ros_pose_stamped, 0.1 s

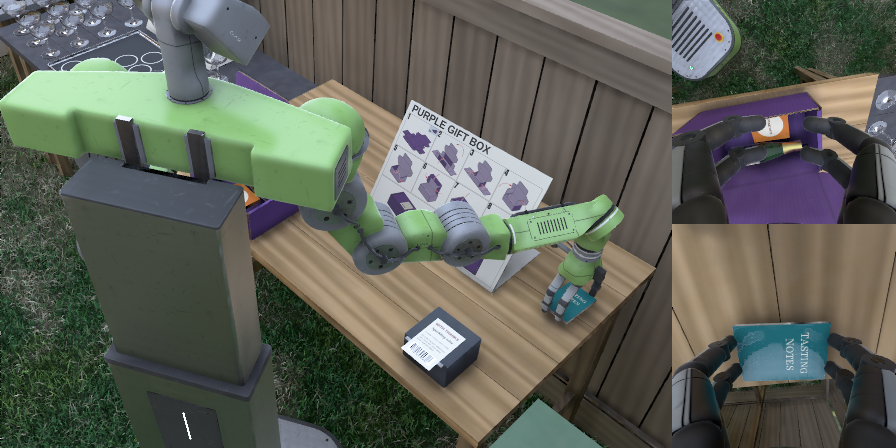R 383 -674 818, 0 0 -100, 81 -58 0, 100, tips 18 -60 148, 18 56 147, -18 56 147, -18 -59 147. L 460 264 926, 14 0 -99, 63 77 9, 36, tips 18 26 131, 18 -26 131, -18 -26 131, -18 26 131. Base. Camera -756 -478 2033, 69 22 -69, 30 -95 0
right_pose: {position: {x: 0.3826, y: -0.6742, z: 0.8184}, orientation: {x: 0.889, y: 0.459, z: -0.001, w: 0.001}}
right_gripper: {position: 0.0998}
right_thumb: {thumb_x: 0.0182, thumb_y: -0.0598, thumb_z: 0.1477}
right_index: {index_x: 0.0184, index_y: 0.0560, index_z: 0.1470}
right_middle: {middle_x: -0.0184, middle_y: 0.0563, middle_z: 0.1469}
right_ring: {ring_x: -0.0184, ring_y: -0.0592, ring_z: 0.1466}
left_pose: {position: {x: 0.4598, y: 0.2636, z: 0.9264}, orientation: {x: 0.340, y: 0.938, z: 0.026, w: 0.066}}
left_gripper: {position: 0.0361}
left_thumb: {thumb_x: 0.0184, thumb_y: 0.0261, thumb_z: 0.1308}
left_index: {index_x: 0.0184, index_y: -0.0260, index_z: 0.1308}
left_middle: {middle_x: -0.0184, middle_y: -0.0258, middle_z: 0.1307}
left_ring: {ring_x: -0.0184, ring_y: 0.0259, ring_z: 0.1307}
base: {forward: 0.0000, left: 0.0000, turn_left: 0.000}

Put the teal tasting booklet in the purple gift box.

right_pose: {position: {x: 0.3823, y: -0.6745, z: 0.8592}, orientation: {x: 0.888, y: 0.459, z: -0.001, w: -0.001}}
right_gripper: {position: 0.0851}
right_thumb: {thumb_x: 0.0182, thumb_y: -0.0485, thumb_z: 0.1490}
right_index: {index_x: 0.0184, index_y: 0.0352, index_z: 0.1478}
right_middle: {middle_x: -0.0184, middle_y: 0.0343, middle_z: 0.1472}
right_ring: {ring_x: -0.0184, ring_y: -0.0348, ring_z: 0.1473}
left_pose: {position: {x: 0.4595, y: 0.2640, z: 0.9263}, orientation: {x: 0.340, y: 0.938, z: 0.025, w: 0.067}}
left_thumb: {thumb_x: 0.0184, thumb_y: 0.0264, thumb_z: 0.1307}
left_index: {index_x: 0.0184, index_y: -0.0260, index_z: 0.1312}
left_middle: {middle_x: -0.0184, middle_y: -0.0259, middle_z: 0.1311}
left_ring: {ring_x: -0.0184, ring_y: 0.0257, ring_z: 0.1307}
base: {forward: -0.0001, left: 0.0002, turn_left: 0.000}
